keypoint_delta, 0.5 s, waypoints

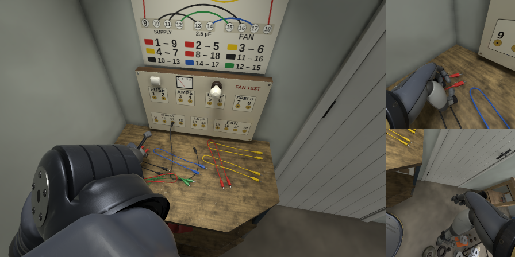R 361 568 -24, -7 99 -13, 68 14 72, 96, tips 15 -12 123, 21 106 124, 4 106 125, -13 107 122, -28 104 102. L -249 692 509, 26 88 39, 83 1 -56, 7, tips 17 -31 107, 18 -62 108, 7 -43 74, -10 -41 66, -21 -39 60. Base. Head 49 46. Camera 728, 0 72 70, 100 0 0

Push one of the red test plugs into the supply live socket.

R500500500t500500500r500500500 L518534519479502513471494517t500500500i500500500m499499499r500500499l501500499 B500500500 E499500
